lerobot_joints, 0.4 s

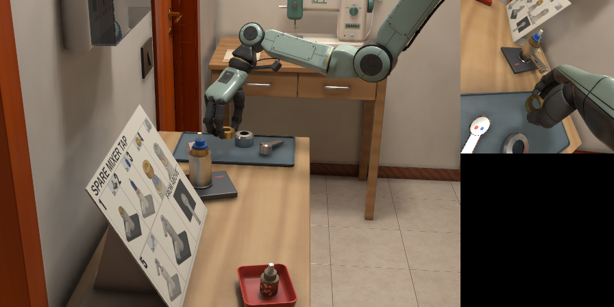R joints -1 22 78 34 -86 -68, 636 132 81, 1 0 -100, 33 94 0, 40, tips 20 26 149, 31 85 150, 8 86 150, -13 50 69. Torso joints 785. Base. Camera -116 1730 790, 38 -83 -41, -91 -42 0
{"j1.pos": -1.1, "j2.pos": 22.3, "j3.pos": 77.8, "j4.pos": 34.3, "j5.pos": -85.9, "j6.pos": -67.7, "grip.pos": 35, "thumb_x.pos": 19.5, "thumb_y.pos": 26.3, "thumb_z.pos": 148.6, "index_x.pos": 30.8, "index_y.pos": 85.1, "index_z.pos": 150.1, "middle_x.pos": 7.9, "middle_y.pos": 86.2, "middle_z.pos": 149.5, "ring_x.pos": -13.5, "ring_y.pos": 50.3, "ring_z.pos": 68.6, "t1.pos": 785.3, "forward.pos": 0.0, "left.pos": 0.0, "turn_left.pos": 0.0}

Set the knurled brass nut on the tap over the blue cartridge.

{"j1.pos": -7.2, "j2.pos": 28.9, "j3.pos": 77.9, "j4.pos": 36.9, "j5.pos": -98.3, "j6.pos": -73.2, "grip.pos": 22, "thumb_x.pos": 20.8, "thumb_y.pos": 46.3, "thumb_z.pos": 144.5, "index_x.pos": 29.5, "index_y.pos": 74.9, "index_z.pos": 147.9, "middle_x.pos": 7.8, "middle_y.pos": 75.9, "middle_z.pos": 146.6, "ring_x.pos": -13.5, "ring_y.pos": 51.2, "ring_z.pos": 67.0, "t1.pos": 785.3, "forward.pos": 0.2, "left.pos": 0.0, "turn_left.pos": 0.0}
